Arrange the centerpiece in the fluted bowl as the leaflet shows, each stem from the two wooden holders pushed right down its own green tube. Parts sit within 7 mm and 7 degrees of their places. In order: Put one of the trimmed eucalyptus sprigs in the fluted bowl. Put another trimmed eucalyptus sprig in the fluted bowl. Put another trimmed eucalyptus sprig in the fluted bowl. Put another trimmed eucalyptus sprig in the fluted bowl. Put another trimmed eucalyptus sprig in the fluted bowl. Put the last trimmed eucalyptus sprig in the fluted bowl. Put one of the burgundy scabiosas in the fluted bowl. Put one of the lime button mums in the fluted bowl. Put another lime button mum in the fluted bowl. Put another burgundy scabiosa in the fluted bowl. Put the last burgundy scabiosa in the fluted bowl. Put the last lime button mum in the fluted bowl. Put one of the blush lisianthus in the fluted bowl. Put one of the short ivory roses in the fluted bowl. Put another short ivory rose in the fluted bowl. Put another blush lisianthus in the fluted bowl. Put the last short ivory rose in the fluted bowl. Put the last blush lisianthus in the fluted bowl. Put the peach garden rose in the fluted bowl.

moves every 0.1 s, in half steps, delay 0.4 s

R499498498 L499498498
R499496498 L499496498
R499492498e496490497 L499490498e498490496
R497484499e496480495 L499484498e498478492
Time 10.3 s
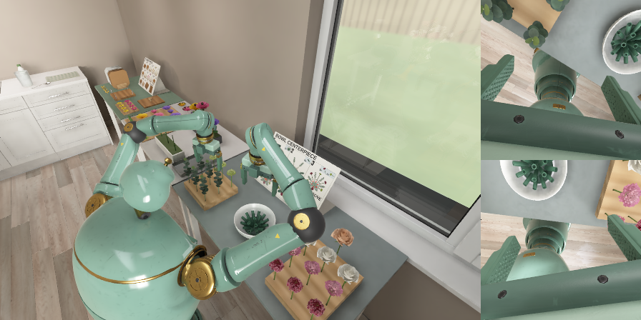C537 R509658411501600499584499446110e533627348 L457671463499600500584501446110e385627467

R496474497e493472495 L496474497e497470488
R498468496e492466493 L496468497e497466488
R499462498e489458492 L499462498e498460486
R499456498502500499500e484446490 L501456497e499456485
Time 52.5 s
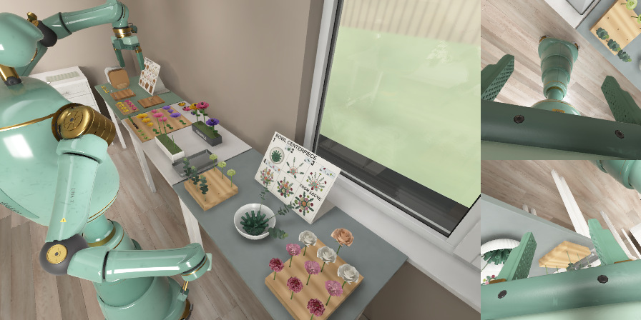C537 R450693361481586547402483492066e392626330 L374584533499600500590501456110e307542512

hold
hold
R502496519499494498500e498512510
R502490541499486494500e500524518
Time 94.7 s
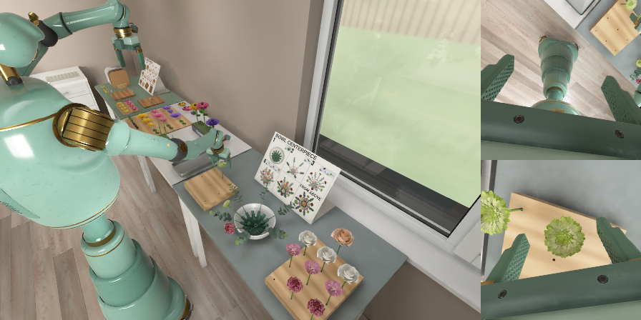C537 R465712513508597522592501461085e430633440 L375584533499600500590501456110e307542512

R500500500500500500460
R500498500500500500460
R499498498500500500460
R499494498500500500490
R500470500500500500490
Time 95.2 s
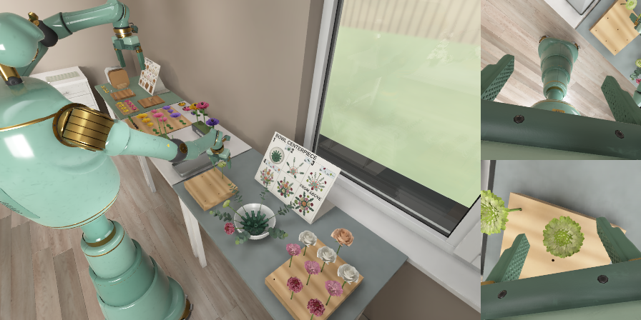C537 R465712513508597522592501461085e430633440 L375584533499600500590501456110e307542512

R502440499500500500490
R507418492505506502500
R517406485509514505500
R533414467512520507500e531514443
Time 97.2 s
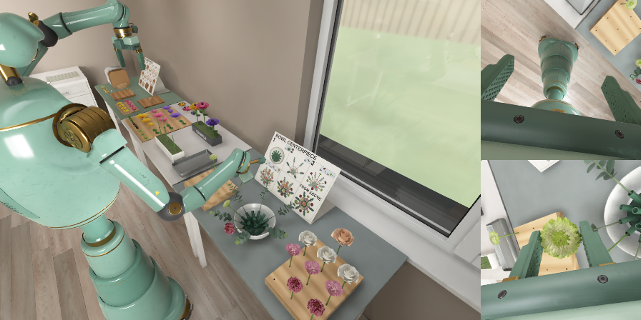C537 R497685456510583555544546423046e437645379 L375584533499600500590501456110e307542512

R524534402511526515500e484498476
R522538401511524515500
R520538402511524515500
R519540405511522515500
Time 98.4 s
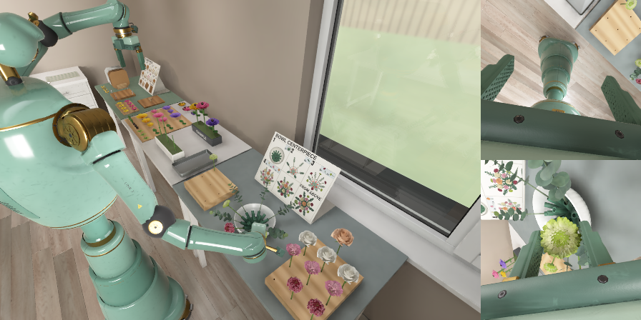C537 R510707395518569570484572433046e434641365 L375584533499600500590501456110e307542512

hold
R499506503
R500514509
R500522522
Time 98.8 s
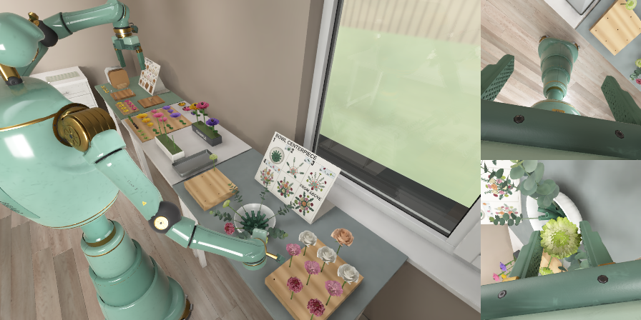C537 R511711394519569570482572433046e436641367 L375584533499600500590501456110e307542512

R498528532
R495532536
R495528531
R497516517
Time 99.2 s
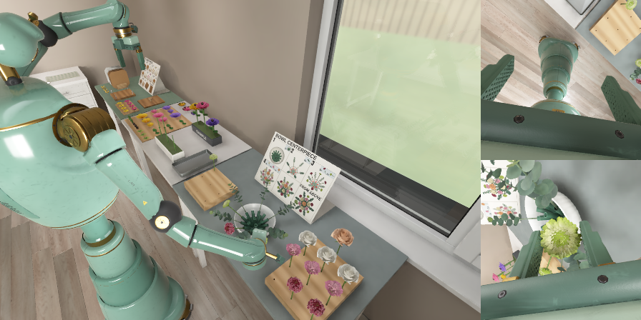C537 R510713395518569570482572433046e437640368 L375584533499600500590501456110e307542512

R498504505
hold
hold
R498500501500500500528
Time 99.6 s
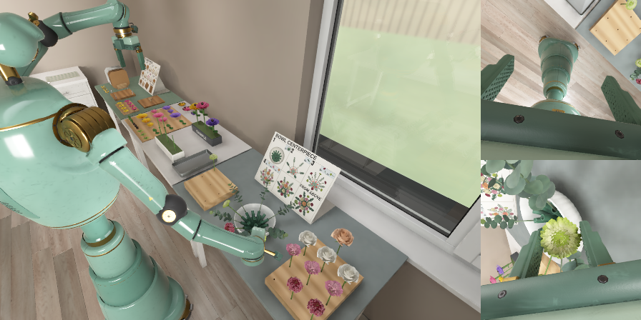C537 R510719402518569570482572433046e440640374 L375584533499600500590501456110e307542512

hold
hold
hold
R500496496
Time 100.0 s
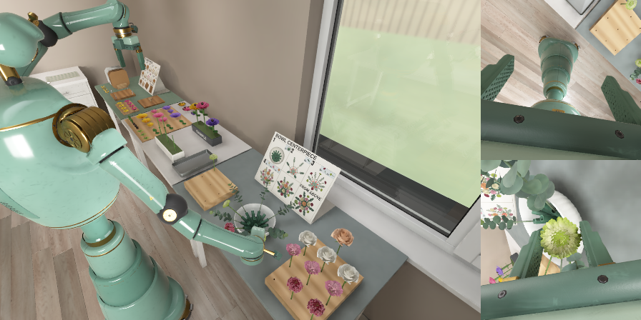C537 R510719402519569570482572433046e440641375 L375584533499600500590501456110e307542512

R504484480499500498500
R505468464498502496500
R504446458495506494500
R502428463494508492500
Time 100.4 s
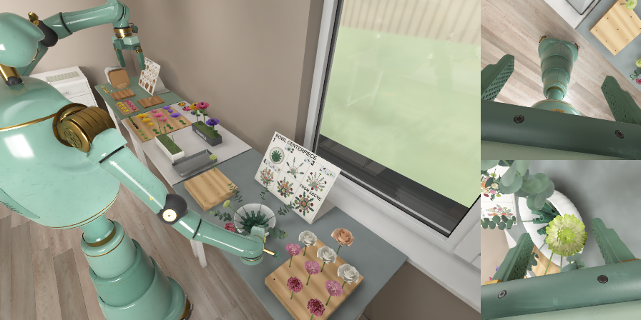C537 R510720403519569570482572433074e440641375 L375584533499600500590501456110e307542512

R500414476494508492500
R499406485497506493500
R500402491501500497500
R499400494504496503500
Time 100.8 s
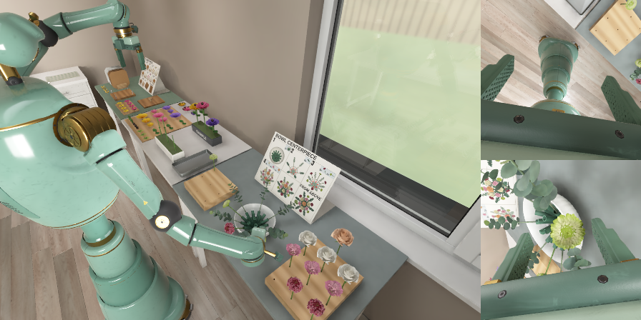C537 R511713397522571567483571431074e434643367 L375584533499600500590501456110e307542512

R498402496506494508500e511468464
R500400496510492511500
R501404493509492509500
R503410492504494505500
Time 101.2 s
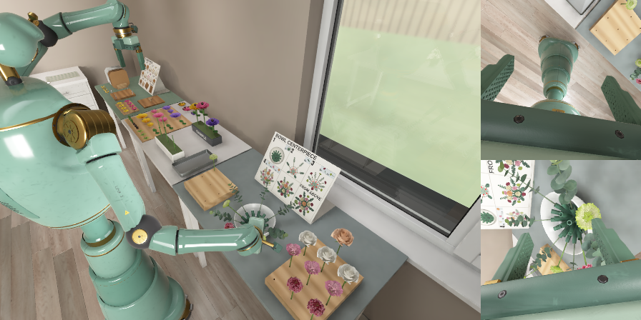C537 R511694393528572564483569430074e425641354 L375584533499600500590501456110e307542512

R502444495
R501480497503498501500
R500498500
hold
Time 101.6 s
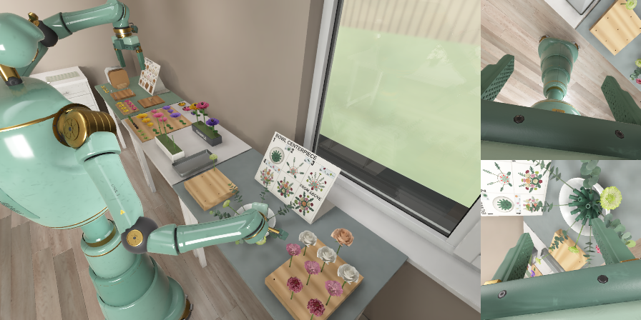C537 R511673391521570568482571432074e428633346 L375584533499600500590501456110e307542512

hold
B500498502
B500494506
B499489510
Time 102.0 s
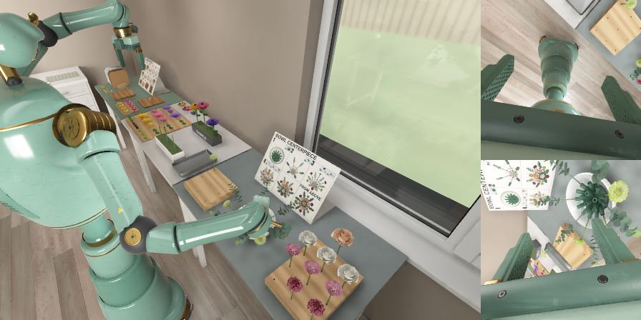C537 R511666391519570569482572433074e429630344 L375584533499600500590501456110e307542512

B499484513
B499479517
B499475521
B499471524
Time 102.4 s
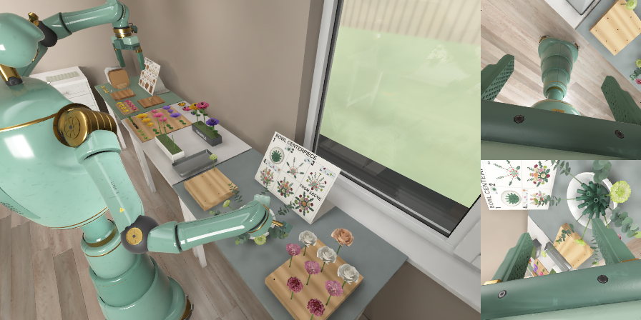C537 R512666391519569570483572433074e431630344 L375584533499600500590501456110e307542511

B499467528
B499465530
B499462532
B499459534
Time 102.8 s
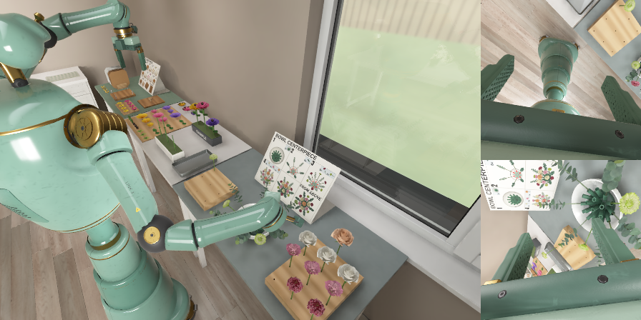C537 R521666396515569570486572432074e441630345 L377584530499600500592501461110e310542505

B499458536
B499456537
B499456537
B500456537
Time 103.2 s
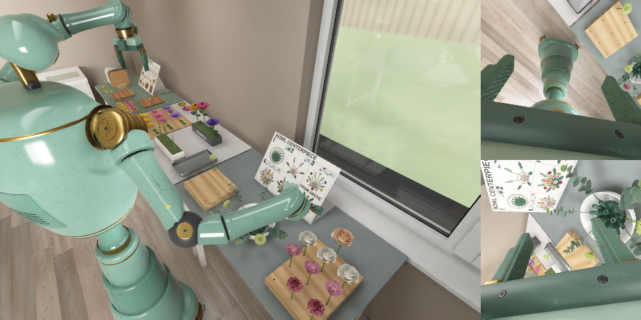C537 R535666406509569571492572431074e461630348 L380584527499600500595501470110e315542496

B500457536
B499458535
B499459535
B499461533
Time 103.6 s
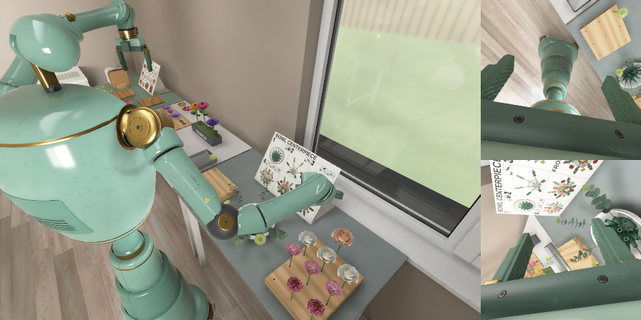C537 R550666418502569572499572431074e484630354 L383584523499600500598501479110e324542485

B499463531
B499467528
B499471525
B499474522
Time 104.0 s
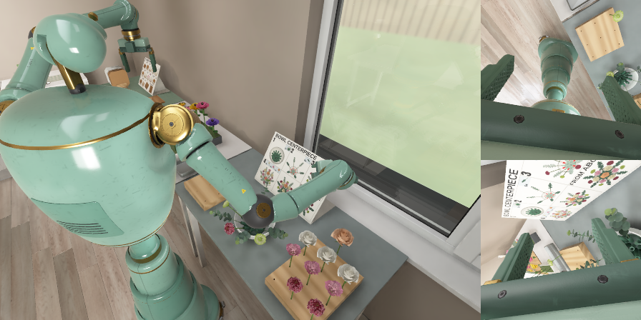C537 R567666435493569572507572431074e507630362 L389584519499600500600501491110e333542475

B499478519
B499482515
B499487510
B500492506
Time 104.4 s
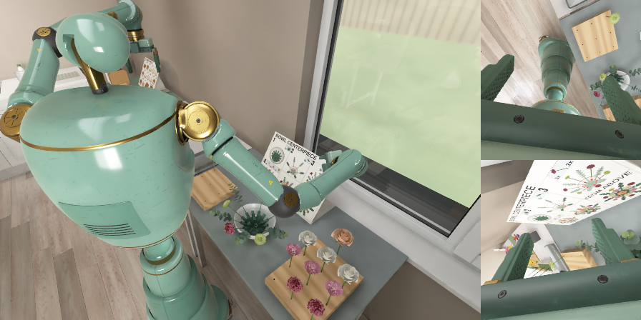C537 R578666448487569571513572432074e523630370 L393584517499600500600501499110e340542468

hold
hold
hold
hold
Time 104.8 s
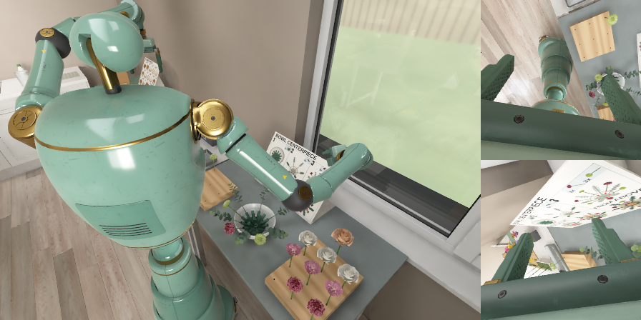C537 R583666455483569570516572433074e532630375 L396584515499600500600501504110e345542464

hold
hold
hold
hold
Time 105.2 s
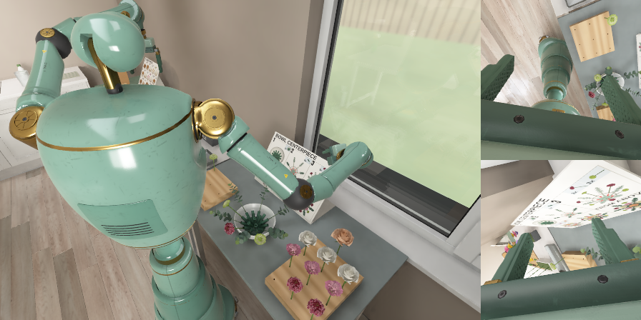C537 R583666456483569570517572433074e533630376 L395584516499600500600501504110e346542464

hold
hold
R498498481
R493500457
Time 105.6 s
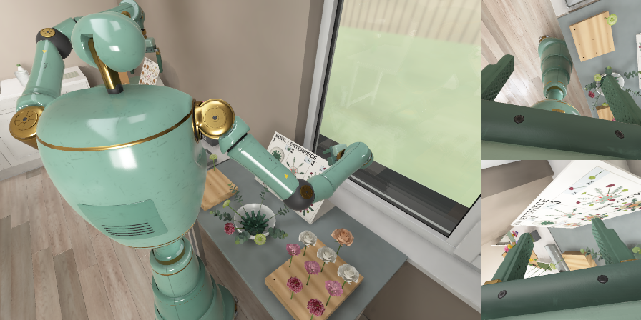C537 R583666456483569570517572433074e533630376 L395584515499600500600501504110e346542464

R486508429496498495500
R483518408491494491500
R481524394488490488500
R479528390485490487500
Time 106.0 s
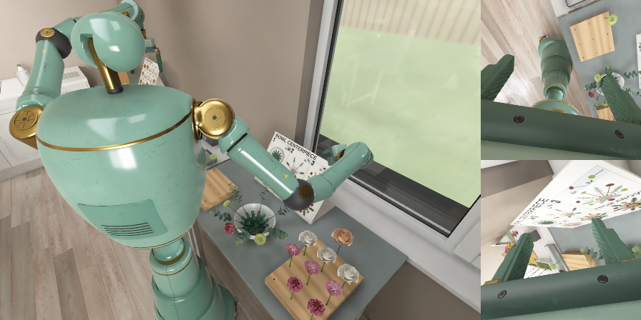C537 R583666456483569570517572433074e533629374 L395584515499600500600501504110e346542464

R479530390482488484500e454496446
R479530390479488484500e454496451
R477530387477488484500e453492452
R475530388477488484500e453490456
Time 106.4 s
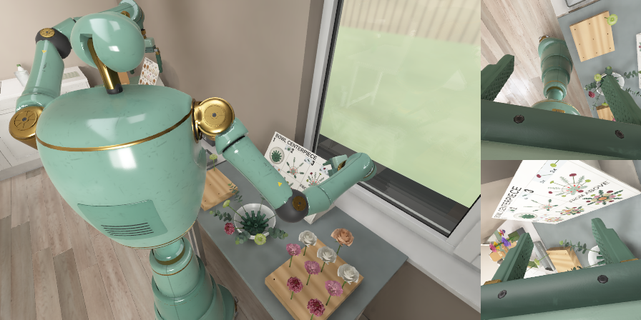C537 R579669436485574565523567429074e526629363 L395584515499600500600501504110e346542464

R476532390477488484500e447502468
R476532390475488485503e443514478
R473534389473488486500e443512478
R472534389472488487500e445504478
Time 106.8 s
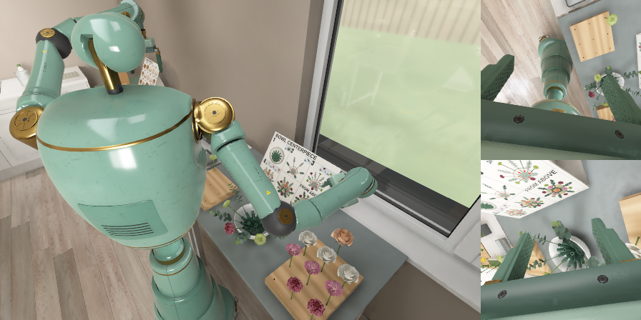C537 R575675412489585552537552423074e516628352 L395584515499600500600501504110e346542464

R472534389472490487500e443500478
R473532391473490486500e443502483
R470534390472490487500e440504486
R466536392472492489500e440506491
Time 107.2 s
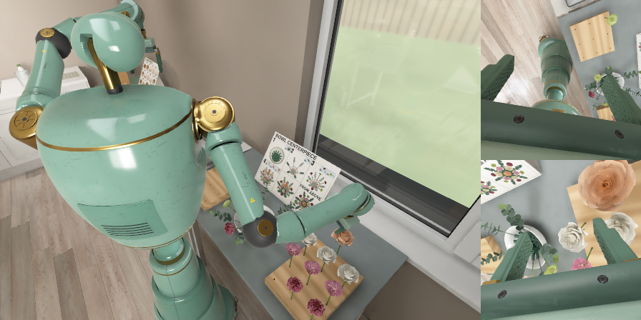C537 R569682388496593536549533419077e503629345 L395584515499600500600501504110e346542464

R466536396478494491500e445506495
R463538398484496494500e448504498
R459542404492498497500
R458544412
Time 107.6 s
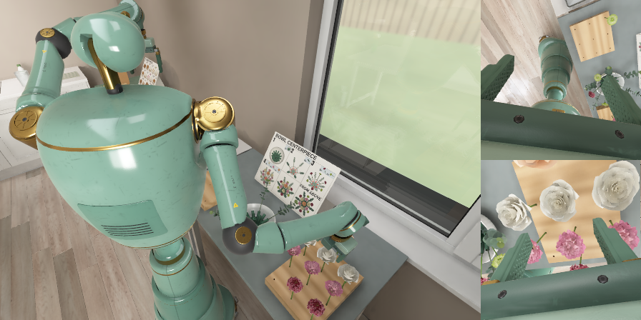C537 R563689364503599516557511419077e491630342 L395584515499600500600501504110e346542464

R462544430
R469544448
R481546474
R494544492
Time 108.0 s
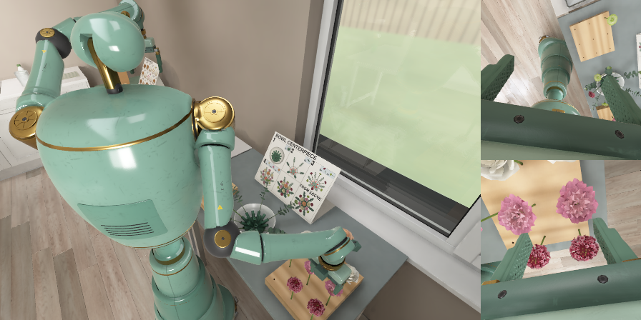C537 R556696345507600505560500420077e480630341 L395584515499600500600501504110e346542464

R500528500
hold
hold
hold
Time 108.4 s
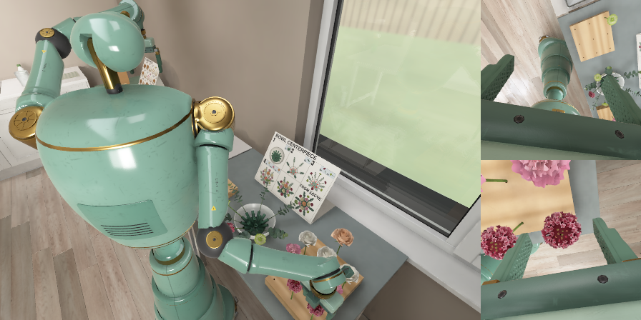C537 R548707331507600505561500420077e476632342 L395584515499600500600501504110e346542464

hold
R500500500499500498460
R500500500500500500460
R500500500500500500460
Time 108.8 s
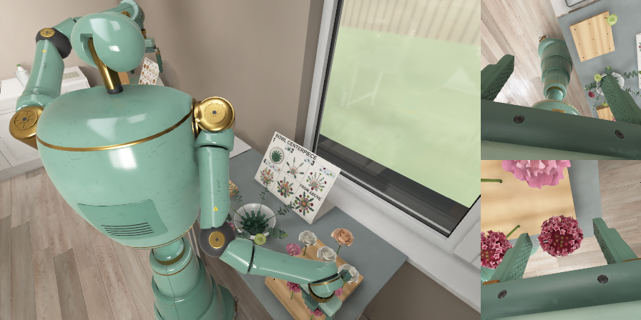C537 R548711331507600505561499420077e477633343 L395584515499600500600501504110e346542464

R500500500500500500490
R500494500500500500490
R500470500500500500490e493494495
R500440500
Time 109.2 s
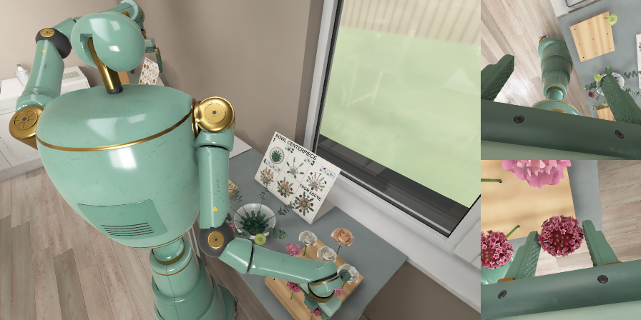C537 R548711331508600504561499421053e477633343 L395584515499600500600501504110e346542464

R500416504
R498402510e482480484
R494396520508496498500e479500501
R490396536515492495500e477508509
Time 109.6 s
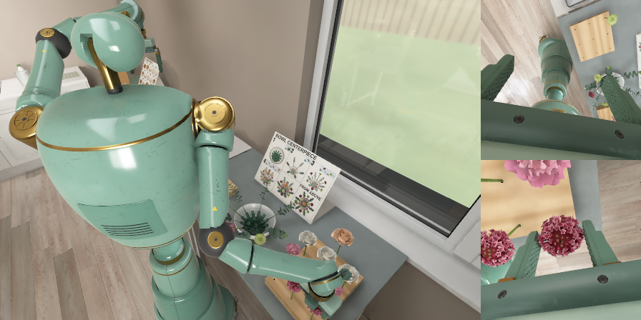C537 R548710331507600504561499421053e476633343 L395584515499600500600501504110e346542464

R487402553522486494500e480508509
R485412567526482494500e486506507
R485428585529480495500e490504502
R487444599530480497500e495498498
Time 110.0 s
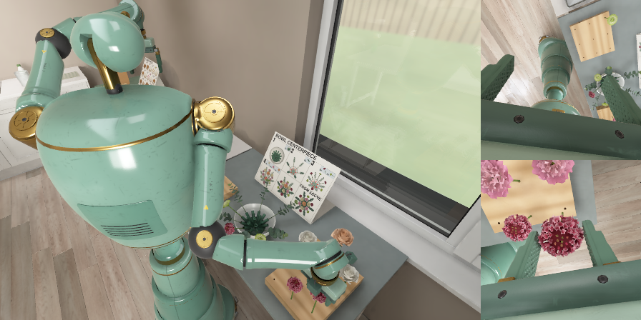C537 R548688333509599506561499421053e471629340 L395584515499600500600501504110e346542464

R490468609529480501500e503502501
R492490614529480504500e514510507
R497512614524480508500e527522514
R501528613521480512500e541528520
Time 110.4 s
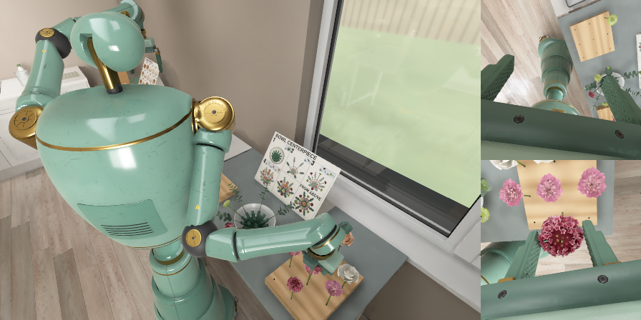C537 R545669348512596523570508429053e467630342 L395584515499600500600501504110e346542464

R504542607519480517500e551530524
R504550598515480522500e558532530
R505558593509480524500e568528532
R506564586506482526500e574518529
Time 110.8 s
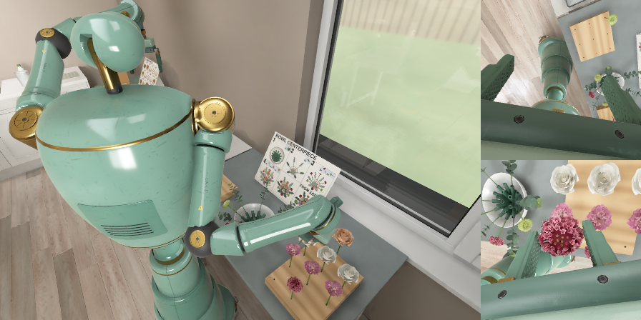C537 R543667371505590542579523443053e470632343 L395584515499600500600501504110e346542464

R507568579503482530500e579516535
R505570571499482531500e582518547
R504572564498484532500e581518559
R503570558495486531500e576516566
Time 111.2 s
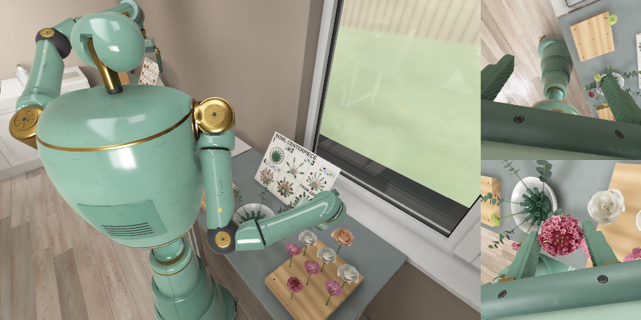C537 R544676390487585551581539457053e483639349 L395584515499600500600501504110e346542464

R501568548493486528500
R497564539493488523500
R491554527496492515500
R485544516497496508500
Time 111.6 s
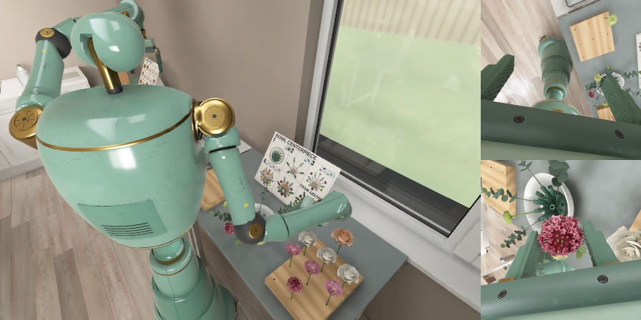C537 R545693409457576549573561469053e501643359 L395584515499600500600501504110e346542464

R487526506497498504500
hold
hold
hold
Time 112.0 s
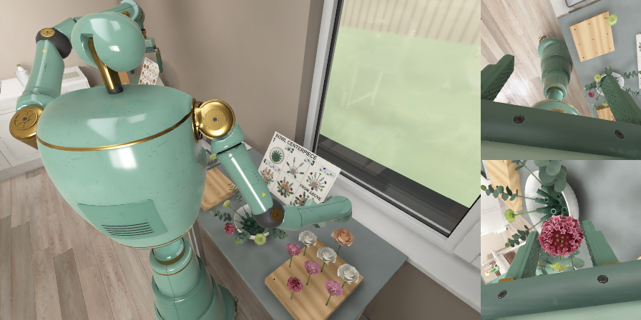C537 R545707417440568541563572473053e513645373 L396584516499600500600501504110e346542464

R496504502
R489512505
R478522510
R470528512
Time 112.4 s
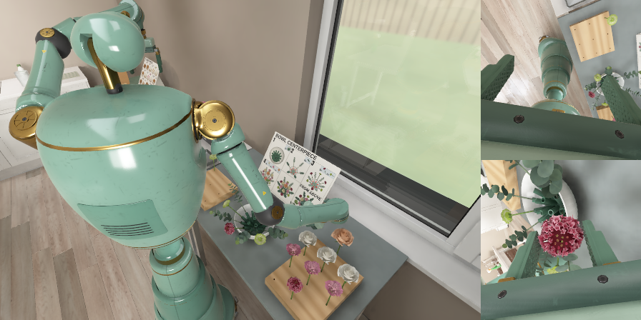C537 R543711418438568540563573473053e513646375 L395584515499600500600501504110e346542464

R467530514
R470528512e474518515
R482516509
hold
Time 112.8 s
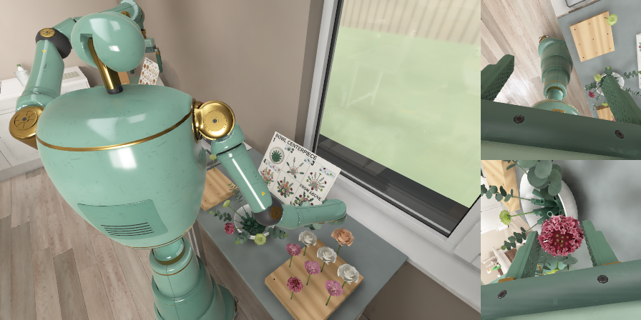C537 R541713419438568540562573473053e512647376 L395584515499600500600501504110e346542464

hold
R497502499
R497502499500500500526
hold
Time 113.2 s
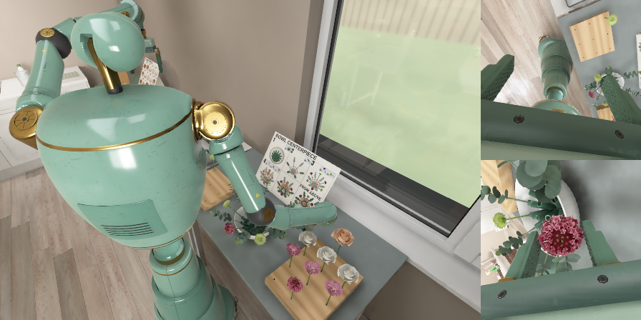C537 R535719422438568540563573473053e507650379 L395584515499600500600501504110e346542464

R498500501
hold
R505496497
R519482489501496497500
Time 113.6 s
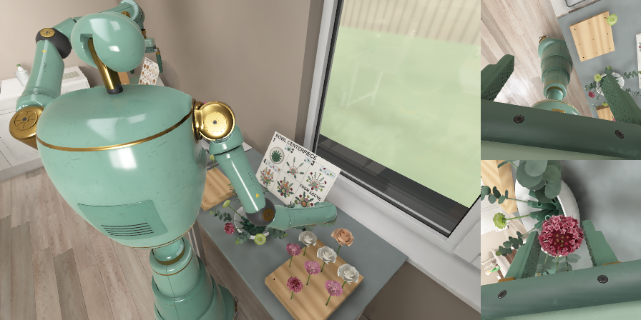C537 R535719422438568540562573473053e507650379 L395584515499600500600501504110e346542464

R533464480504490494500
R525450473506480488500
R511444468507472486500
R498446463507468483500
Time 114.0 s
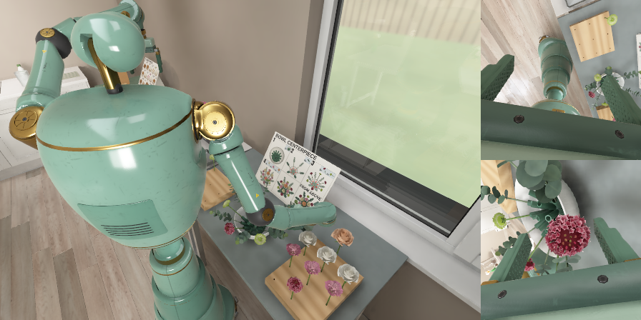C537 R535719422438568540563573473079e507650379 L395584515499600500600501504110e346542464

R492450460509468482500
R490456456507466483500e486482458
R489460454508466485500
R488468452510466484500
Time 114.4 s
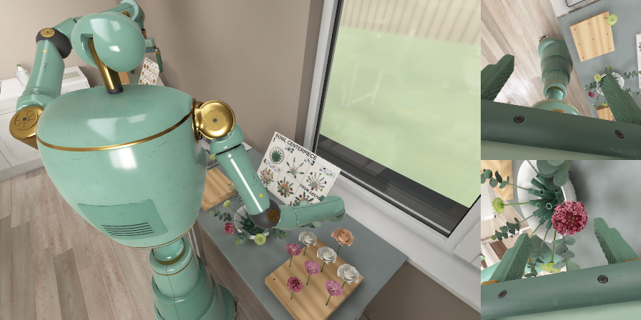C537 R540709417439571534571569484079e510646372 L396584515499600500600501504110e346542464

R489472450510466484503
R490476447508466485500
R490478447508466485503
R491484444509466487500
